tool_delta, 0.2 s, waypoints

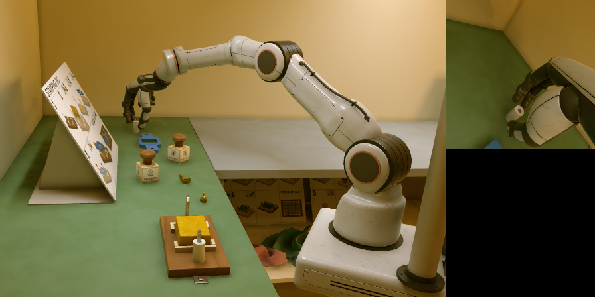R -278 426 1608, -12 98 13, -70 -17 70, 36, tips 21 38 176, 34 95 178, 9 95 178, -14 57 94, -30 55 85. Base. Camera 467, 2 30 95, 100 -7 0

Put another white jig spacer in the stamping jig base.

R499500503500500500499t499499500r500500500l500500500 B500500500
